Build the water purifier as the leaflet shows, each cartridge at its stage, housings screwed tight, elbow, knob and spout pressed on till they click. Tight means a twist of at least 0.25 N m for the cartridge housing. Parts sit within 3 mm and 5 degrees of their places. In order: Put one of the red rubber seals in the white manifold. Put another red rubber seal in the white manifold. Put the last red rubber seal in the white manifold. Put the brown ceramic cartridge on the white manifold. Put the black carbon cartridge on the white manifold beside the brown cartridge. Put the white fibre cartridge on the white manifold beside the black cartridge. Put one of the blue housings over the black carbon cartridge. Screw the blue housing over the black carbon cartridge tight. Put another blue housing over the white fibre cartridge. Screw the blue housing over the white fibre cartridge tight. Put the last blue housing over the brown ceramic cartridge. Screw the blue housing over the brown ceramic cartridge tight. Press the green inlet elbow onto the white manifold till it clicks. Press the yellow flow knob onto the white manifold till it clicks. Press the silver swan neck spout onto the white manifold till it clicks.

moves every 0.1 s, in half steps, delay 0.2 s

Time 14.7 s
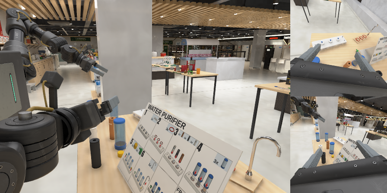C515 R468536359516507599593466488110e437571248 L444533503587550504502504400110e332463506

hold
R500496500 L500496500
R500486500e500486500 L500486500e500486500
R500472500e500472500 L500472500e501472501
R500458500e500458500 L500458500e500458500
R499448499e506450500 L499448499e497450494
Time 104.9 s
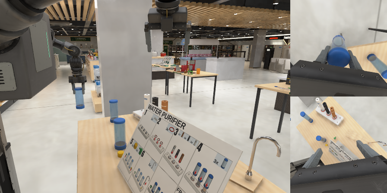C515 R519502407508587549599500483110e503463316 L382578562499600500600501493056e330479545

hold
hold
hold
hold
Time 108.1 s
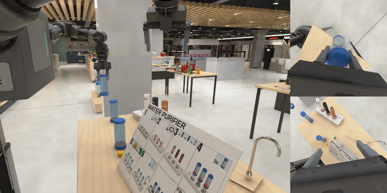C515 R518501405509586550599500483110e503463315 L427555568499600500572501569056e370467557

L564466509500466500500
L598448514500446500500
L622438516500436500500
L626438515500434500500
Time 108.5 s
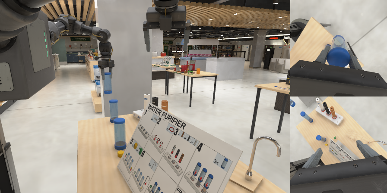C515 R518501405509586550599500483110e503464315 L434551569500600500560500580056e379459556

L624438515500436500500
L619438516502436499500
L606444515502442499500
L594452515502450499500
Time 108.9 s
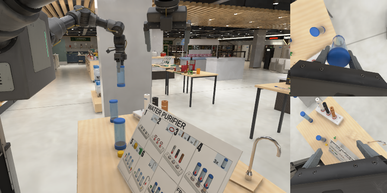C515 R518501404509586550599500483110e503463315 L460539572499600499518501598056e406450548

L570466510500464497500
L546476505502476499500
L520488503502488499500
L504494502
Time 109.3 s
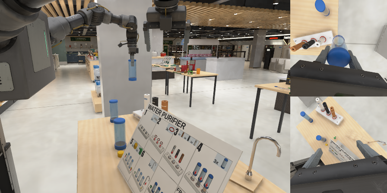C515 R518501405509586550599500483110e503463315 L479529575500600499483501599056e428450538

hold
hold
hold
B500500496
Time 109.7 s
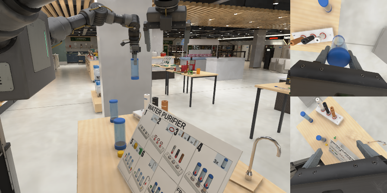C515 R518501405509586550599500483110e503463315 L482528575500600500478500598056e431451536

B500500483
B500500465
R499500493 L504496495 B500500449
B500500439
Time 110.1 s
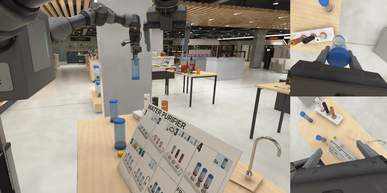C515 R518501402510586549598500481110e501464313 L485528574500600500480500598056e433451535

L505496490 B500500434
B500500435
R497498500 B500500444
B500500457
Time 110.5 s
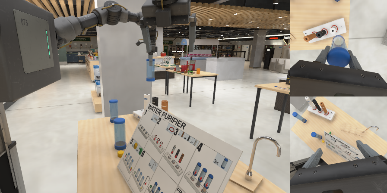C515 R517501378518586547594500465110e485464293 L514528553500600500497500600056e456451524

R498498506 L497500508 B500500473
L497500508 B497500490
R501500506 B486500499
L494500505 B470500501
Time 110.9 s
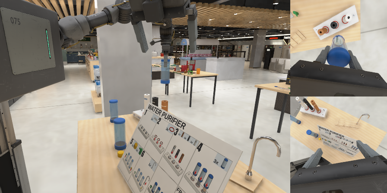C515 R513501360524586545588500453110e470464280 L533527533500600500510500600056e473451513

B458500500
L481488499 B452500499
B455500499
B465500499
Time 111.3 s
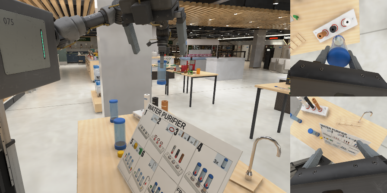C515 R505502362523587544588501453110e460464281 L524529536499600500510500600056e461450514

B482500499
B496500492
R526512501 B501500481
B501500472
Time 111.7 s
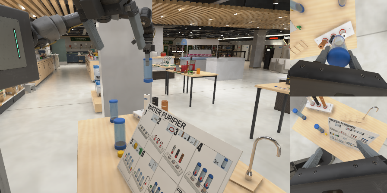C515 R485500361525586544588499452110e445463282 L505526535502600500510500599056e447450515

B500500475
L484486495
L490492501
hold
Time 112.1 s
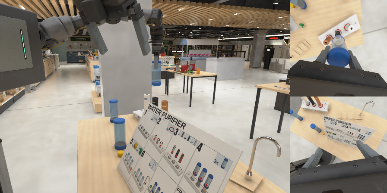C515 R487502353526587543585500447110e437464276 L518528525500600500517500599056e455451507

hold
L506506501499500502500
hold
hold
